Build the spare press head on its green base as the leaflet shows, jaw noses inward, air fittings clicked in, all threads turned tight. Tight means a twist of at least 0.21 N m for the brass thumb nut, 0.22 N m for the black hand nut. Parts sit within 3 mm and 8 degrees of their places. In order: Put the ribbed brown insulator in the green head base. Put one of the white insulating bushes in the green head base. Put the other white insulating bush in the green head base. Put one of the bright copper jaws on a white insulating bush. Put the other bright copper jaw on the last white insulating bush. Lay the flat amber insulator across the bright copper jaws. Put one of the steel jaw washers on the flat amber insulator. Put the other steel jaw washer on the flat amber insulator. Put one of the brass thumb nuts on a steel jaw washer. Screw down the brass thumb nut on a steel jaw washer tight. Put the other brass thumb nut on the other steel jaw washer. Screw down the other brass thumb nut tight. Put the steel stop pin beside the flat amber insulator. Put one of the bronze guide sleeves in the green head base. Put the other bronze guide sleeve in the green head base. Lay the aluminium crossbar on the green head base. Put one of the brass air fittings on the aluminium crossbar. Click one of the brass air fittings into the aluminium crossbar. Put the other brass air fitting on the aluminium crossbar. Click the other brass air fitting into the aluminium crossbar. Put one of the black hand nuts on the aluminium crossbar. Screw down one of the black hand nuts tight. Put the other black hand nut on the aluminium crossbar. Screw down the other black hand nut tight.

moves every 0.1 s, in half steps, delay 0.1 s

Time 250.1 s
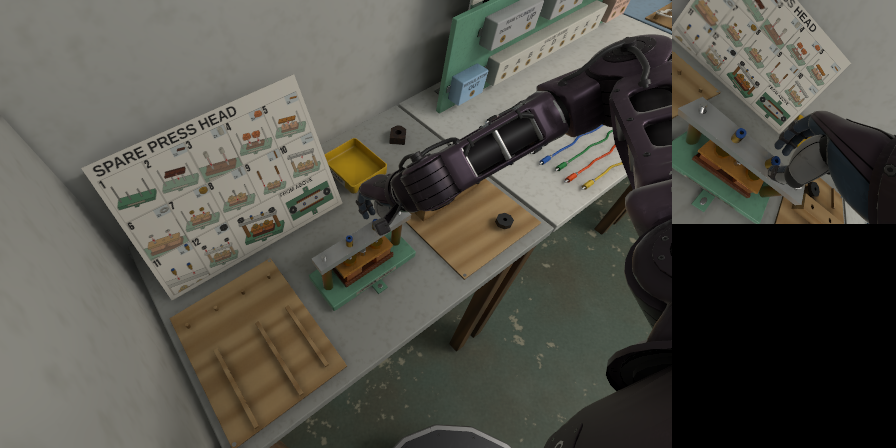C554 R507649357500600500442500581021t512522605i520556605m505556605r492534555l482533550e582581354

hold
hold
Rt500506500i500495500m500495500
hold
Rt500506500i500495500m500495500
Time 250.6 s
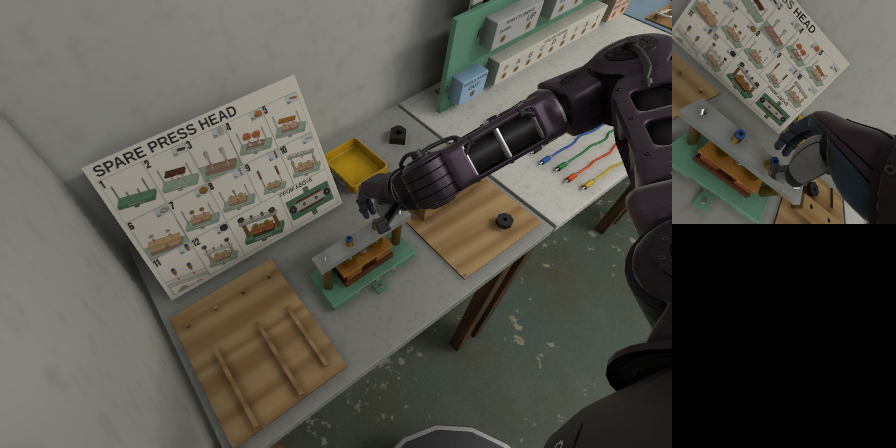C554 R507649357500600500442500581016t512525605i520553605m505553605r492533556l482533550e582581354

Rt500505500i500495500m500495500
Rt500505500i500495500m500495500
Rt500505500i499494500m500494500
Rt500505500i499494500m500494500
